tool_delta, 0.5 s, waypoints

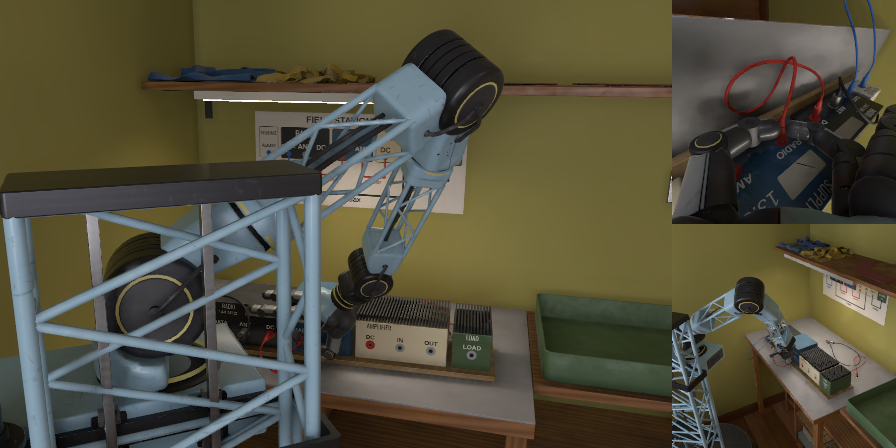R -79 583 1264, -54 74 40, -74 -65 18, 5, tips 0 -17 159, 30 126 156, 0 11 160, -30 126 155. Base. Camera 636, 0 24 97, 100 -1 0

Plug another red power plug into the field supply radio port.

R487500503500497501495t500518487i500501499m500472480 B500500500
